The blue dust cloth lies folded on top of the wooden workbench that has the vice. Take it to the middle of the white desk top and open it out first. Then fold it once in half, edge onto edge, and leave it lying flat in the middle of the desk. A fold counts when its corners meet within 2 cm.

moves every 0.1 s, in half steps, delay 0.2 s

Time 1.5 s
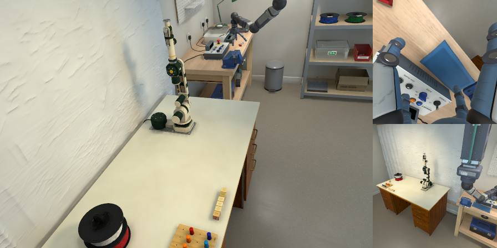C535 R597724914500600500465500406141t500420648i614500629m500577649r397500637e634680861

Rt500515502m500484502r515500507
Rt500511500m500484501r514500505
Rt500507499m500486500r511500503
Rt500506498m500489499r508500502
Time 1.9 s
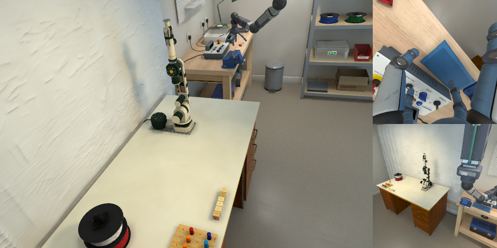C535 R597724914500600500465500406095t500446654i614500629m500558653r414500646e634680861

Rt500508498m500492499r507500501
Rt500509497m500494499r506500501
Rt500509496m500495498r506500500
Rt500506497m500497499
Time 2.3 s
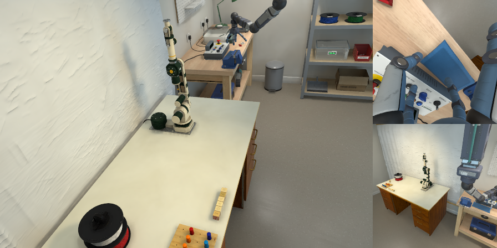C535 R597724914500600500465500406072t500456652i614500629m500544652r425500649e634680861

R501514496505504505500t500505497m500497499r503500500
R502536487514508512500m500497498r504500500
R503546481514510510500t500502499m500497499r504500500
R501542484507510505500m500497499
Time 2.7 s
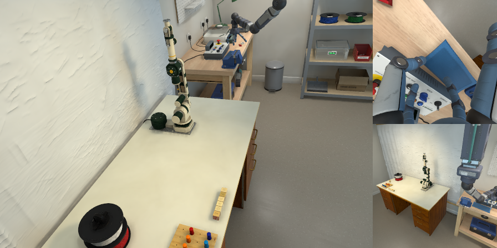C535 R597726914497600503463502407059t500465647i614500629m500540650r430500649e635681860

R499526492502508502500m500497499r503500500
R501514496r503500500
R500502500m500498499r503500500
Rm500498499r503500499
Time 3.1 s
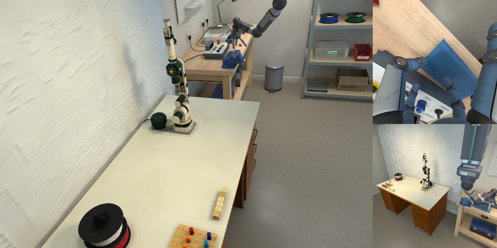C535 R597734911494599508457505410054t500466647i614500629m500536649r434500649e639688853

Rm500498499
R497514496m500499499r503500499
R495536493r503500499
R494548489r503500499
R494546491r503500499
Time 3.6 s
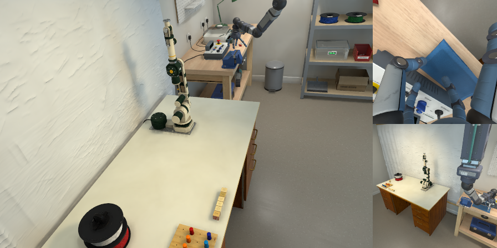C535 R597735911494599508457505410051t500466647i614500629m500534647r438500648e639689853

R495536493r503500499
R497528496500500502500r502500500
R500524498
R502522500
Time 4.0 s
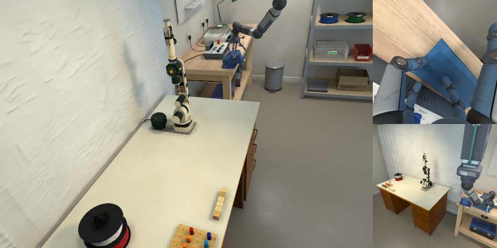C535 R596744909495600508457505410051t500466647i614500629m500534647r443500647e640690851

R500514500
R502510500
hold
hold
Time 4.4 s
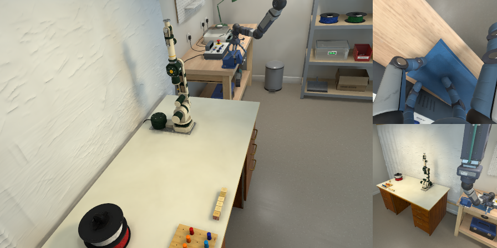C535 R595748908493599508457504410050t500466647i614500629m501533646r444500647e640691850

Rt500506501m499496501
Rt500507501
Rt500507501
Rt500508500m500496501
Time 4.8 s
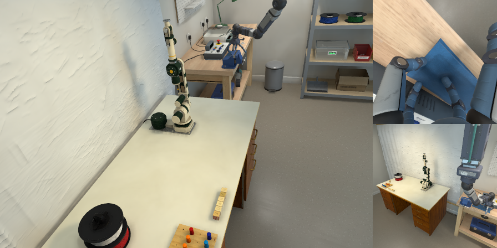C535 R595748908493599508457504410049t500468647i614500629m500532645r444500647e640691850

Rt500508500m500496501
Rt500509499m500496501
Rt500510499m500496501
Rt500510498m500496501
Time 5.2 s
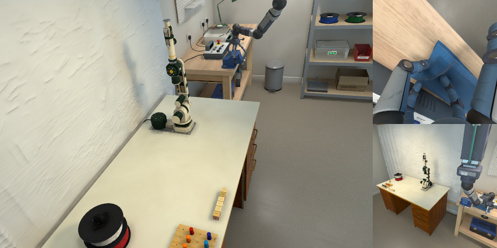C535 R595748909493599508457505410035t500477648i614500629m500528646r444500647e640691850

Rt500511497m501496501
Rt500512495m501496500
Rt500512495m501495500
R504508499t500510495m501495500
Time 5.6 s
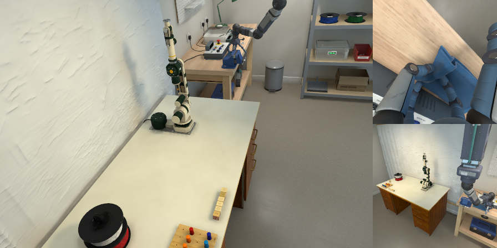C535 R595748909493599508457505410016t500491645i614500629m499522646r444500647e640691850

R504508499500500498500
Rm501495500
R504504499
R504486497502500502500m501494499
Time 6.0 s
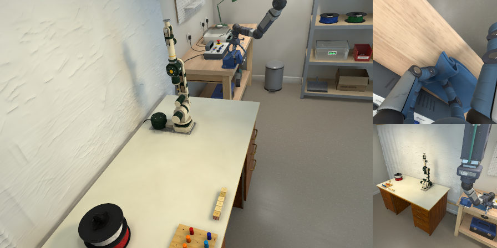C535 R595748908493599508457504410008t500497643i614500629m499521646r444500647e640691850

R501464494507500505500m501494499
R496446489512500508500m501493498
R489436484517500513500
R481428473517500515500m500492497
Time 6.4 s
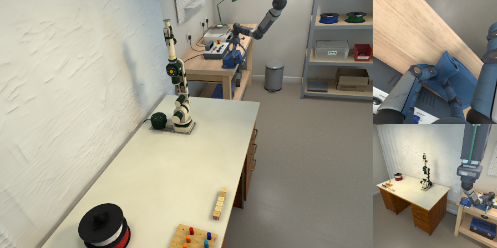C535 R595742908491599511457506410007t500498643i614500629m499521647r444500647e641693848

R471420467515500517500
R464412468515500517500
R460408471515498517500
R458404479516496519500
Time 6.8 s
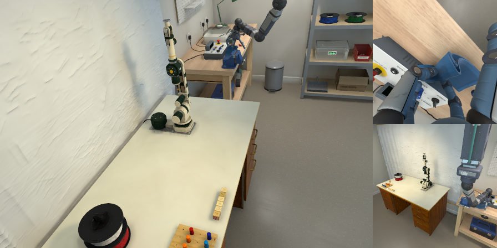C535 R591728903481596522456512411007t500498643i614500629m500521647r444500647e643696843

R457404490514496520500
R455404496513496518500
R455404500515494517500
R455404500515494517500
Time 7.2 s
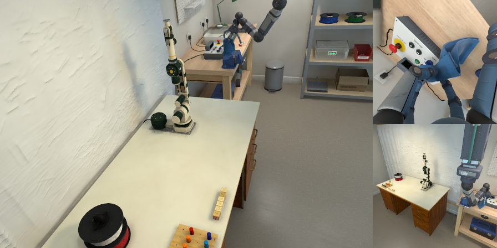C535 R582707899468589532456516412007t500498643i614500629m500520647r444500647e639694842

R457406498514494520500
R451408491514494520500
R447416479512494520500
R442428460506494519500
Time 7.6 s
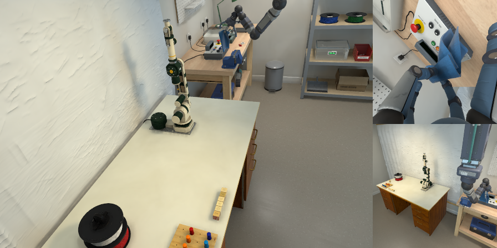C535 R572686899455579540457520412007t500498643i614500629m500520647r444500647e631689845

R438446440499494516500
R437468426492492514500
R442486417488492510500m500492497
R445496411485494509500
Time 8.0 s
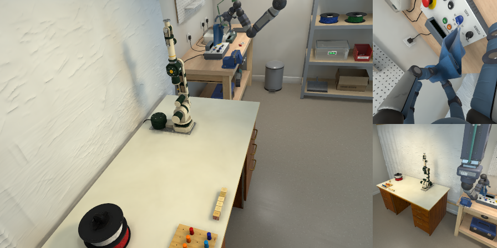C535 R557669888442570541458517411007t500498643i614500629m500520647r444500647e621683843

R446498408485494509500
R452500405485492507500
R459500402485492507500
R465500399485492507500
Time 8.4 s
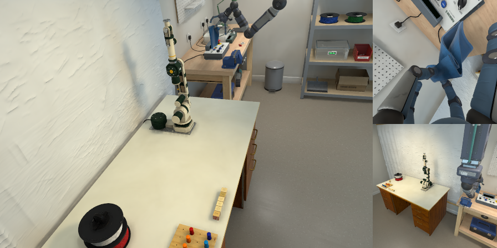C535 R546668871436570532461507408007t500498642i614500629m500520647r444500647e617683837

R469500400485492505500
R469500400485492505500
R471500398485492505500
R479502396484492503500
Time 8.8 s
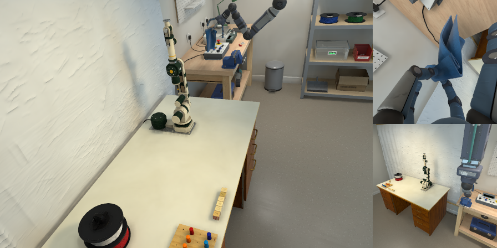C535 R538668849431570521467495406006t500498642i614500629m501521647r444500647e613683827

R485500395482492501500
R491500394482492501500
R495500395484494501500
R499500394484494501500
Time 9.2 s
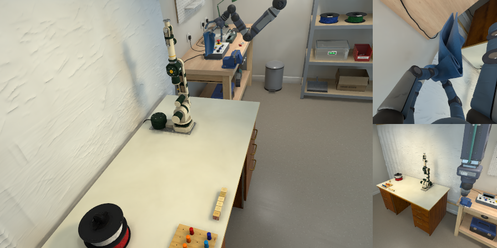C535 R533669827429570509472483406006t500499642i614500629m501521648r444500647e611683817

R499500394484492501500
R503500394484492499500
R509500395483492497500
R517500395483492497500
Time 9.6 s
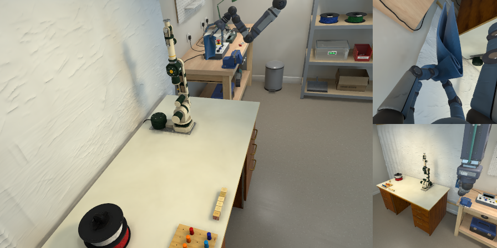C535 R532669803428570497476472407006t500499642i614500629m501521648r444500647e611683807

R524500398483492497500
R526500398483492497500
R528500397485492497500
R530500399484492493500
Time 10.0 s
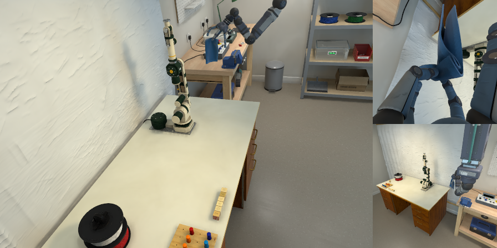C535 R535669780430570485480461410006t500500641i614500629m501521648r444500647e612683797

R534500400486492490500
R539500403484494493500
R548500406483494495500
R552500407485492495500
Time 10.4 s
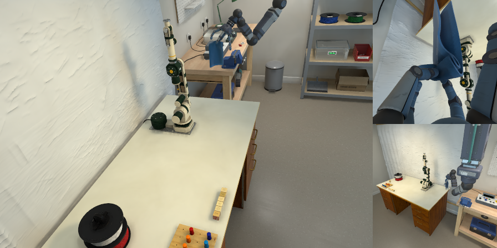C535 R543669755435571472483451414005t500500641i614500629m501521648r444500647e615682785

R552500409487492494500
R548500418488492492500
R543500427490494490500
R532498443492496491500
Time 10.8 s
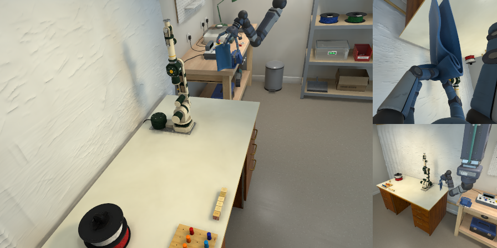C535 R552669737439570463485444419005t500500641i614500629m501521648r444500647e620683779

R523498461495496495500
R511500482
hold
R500500500
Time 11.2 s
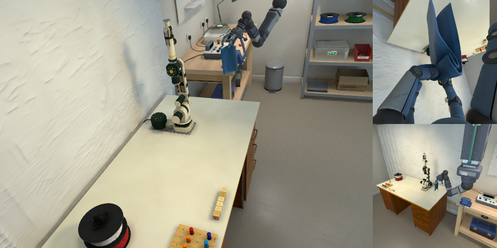C535 R560668724444571457484440422005t500500641i614500629m501521648r444500647e622681773

hold
hold
hold
hold
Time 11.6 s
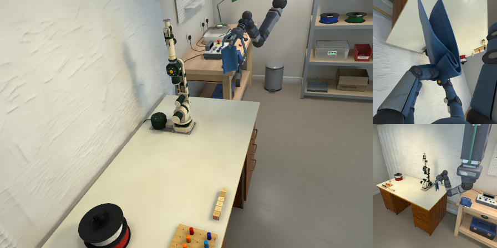C535 R560669724445571456484440422005t500500641i614500629m501521648r444500647e622681773

hold
hold
hold
hold
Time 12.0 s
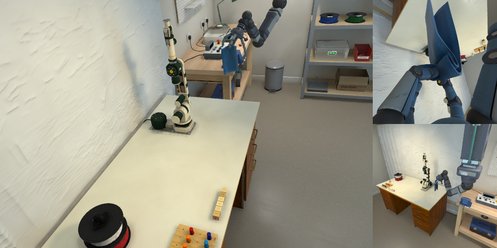C535 R560669724445571456484440422005t500500641i614500629m501521648r444500647e622681773

hold
hold
hold
hold
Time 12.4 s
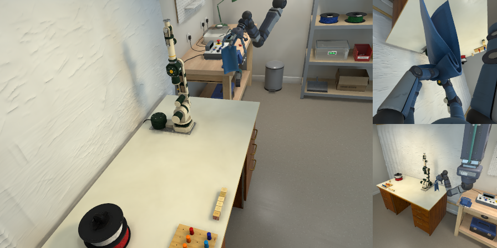C535 R560669724445571456484440422005t500500641i614500629m501521648r444500647e622681773

hold
hold
hold
hold
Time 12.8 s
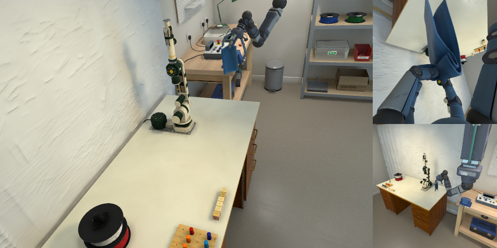C535 R560669724445571456484440422005t500500641i614500629m501521648r444500647e622681773

hold
hold
hold
hold
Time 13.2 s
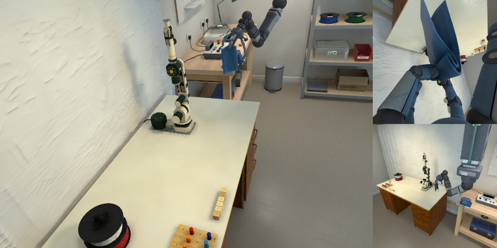C535 R560669724445571456484440422005t500500641i614500629m501521648r444500647e622681773

hold
hold
hold
hold
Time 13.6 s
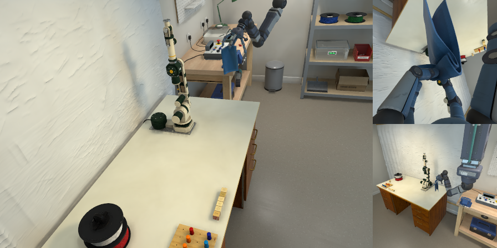C535 R560669724445571456484440422005t500500641i614500629m501521648r444500647e622681773

hold
hold
B500502500
B500506500
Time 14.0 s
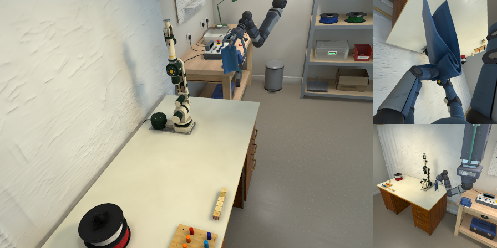C535 R560669724445571456484440422005t500500641i614500629m501521648r444500647e622681773

B500510500
B500514501
B499517501
B499521501
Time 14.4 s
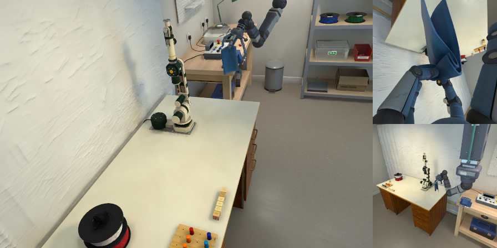C535 R560669722445571456484440422005t500500641i614500629m501521648r444500647e622681770

B499525500
B499529500
B499532501
B499535502
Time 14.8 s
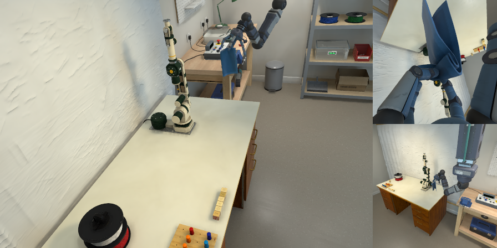C535 R557669713445571456485440422005t500500641i614500629m501521648r444500647e619681762

B499539501
B499542501
B499545501
B499548502
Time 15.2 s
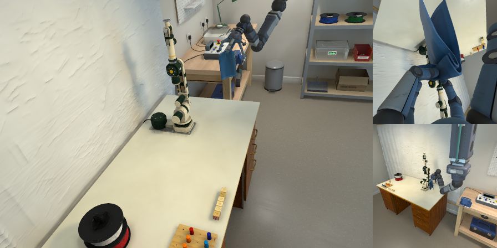C535 R552669698445571456485440422005t500500641i614500629m501521648r444500647e614681748

B499552502
B499554502
B498557501
B498559501
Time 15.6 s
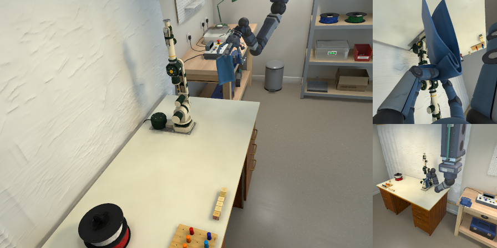C535 R545669675445571456485440422005t500500641i614500629m501521648r444500647e606681722

B498562502
B498564502
B498566502
B498568502
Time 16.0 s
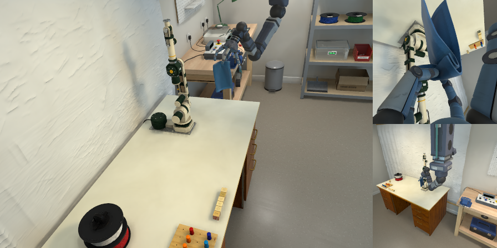C535 R538669653445571456486440421005t500500641i614500629m501521648r444500647e600681703

B498569502
B498571502
B498572502
B498574502
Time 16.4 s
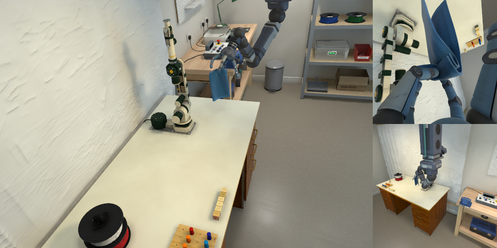C535 R530669625445571455486440421005t500500641i614500629m501521648r444500647e591681675

B498575502
B498575503
B498575503
B498576502
